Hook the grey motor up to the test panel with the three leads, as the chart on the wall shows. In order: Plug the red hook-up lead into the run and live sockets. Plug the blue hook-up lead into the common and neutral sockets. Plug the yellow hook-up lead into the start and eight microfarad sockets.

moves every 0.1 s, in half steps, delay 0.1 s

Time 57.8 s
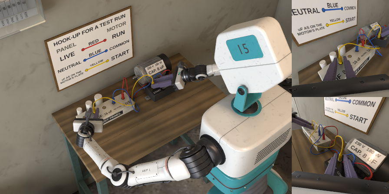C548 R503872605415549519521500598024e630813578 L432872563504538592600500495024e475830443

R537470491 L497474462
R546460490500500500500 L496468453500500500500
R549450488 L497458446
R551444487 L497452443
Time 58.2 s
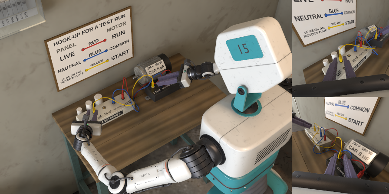C548 R512864604414548519521500598024e643811579 L431866554504537593600500495024e472827430

R547444489 L498450447
R540446492e546460502 L500452455
R532452491 L500454462
R529458494 L499460468
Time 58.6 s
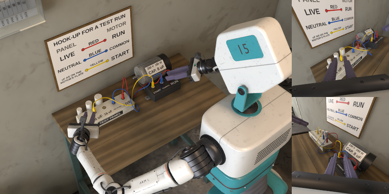C548 R522852601414548519521500598024e653804578 L430855543504538593600500495024e470821418

R525462494 L497464473
R518468496 L499470479
R514476496 L499478484
R511482498 L500484488
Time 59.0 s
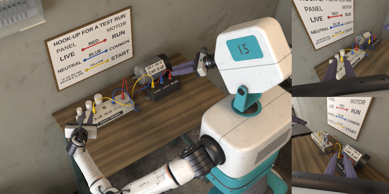C548 R527844600414548519521500598024e659799578 L430847537505537593600500495024e469817412

hold
hold
hold
R500500500
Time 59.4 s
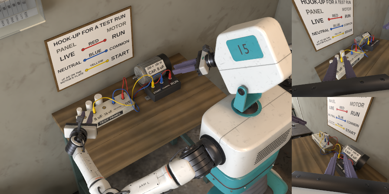C548 R528842600414548519521500598024e659799578 L430846536505537593600500495024e469816412

hold
hold
hold
hold
